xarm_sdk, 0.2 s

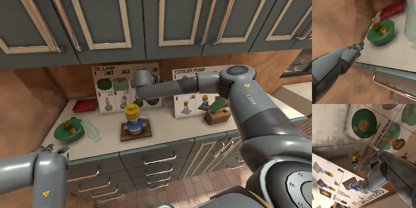R 628 -269 179, -13 -96 -26, 87 1 -49, 15, tips 17 24 124, 25 68 125, 6 44 75, -13 40 67. L 396 323 63, 3 4 -100, -76 -64 -5, 29, tips 58 -103 74, 34 -145 95, 6 -153 101, -22 -144 97. Base. Head -17 41. Camera 131 -24 529, 72 -22 -66, -30 -96 0
right.set_servo_cartesian([627.8, -269.1, 179.5, -117.9, 56.7, 148.6])
right.set_gripper_position(133)
right.move_thumb(16.7, 24.5, 123.7)
right.move_index(25.5, 68.3, 124.9)
right.move_middle(5.6, 43.5, 75.0)
right.move_ring(-13.1, 40.2, 66.6)
left.set_servo_cartesian([396.2, 323.2, 62.9, -177.3, 0.7, -49.8])
left.set_gripper_position(257)
left.move_thumb(57.8, -103.2, 74.3)
left.move_index(33.6, -144.6, 94.5)
left.move_middle(5.6, -152.8, 101.3)
left.move_ring(-21.9, -144.3, 97.3)
base.move(0.0, 0.0, 0.0)
head.move(-17.2, 41.4)

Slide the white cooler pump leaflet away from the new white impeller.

right.set_servo_cartesian([627.2, -288.7, 175.3, -118.0, 56.6, 148.7])
right.set_gripper_position(90)
right.move_thumb(17.7, 28.5, 122.7)
right.move_index(25.5, 64.3, 123.9)
right.move_middle(5.6, 43.6, 74.3)
right.move_ring(-13.1, 40.3, 66.7)
left.set_servo_cartesian([396.1, 322.8, 63.5, -177.2, 0.7, -49.8])
left.set_gripper_position(253)
left.move_thumb(58.0, -103.6, 74.5)
left.move_index(33.4, -144.1, 95.5)
left.move_middle(5.6, -152.9, 101.2)
left.move_ring(-22.0, -144.7, 96.7)
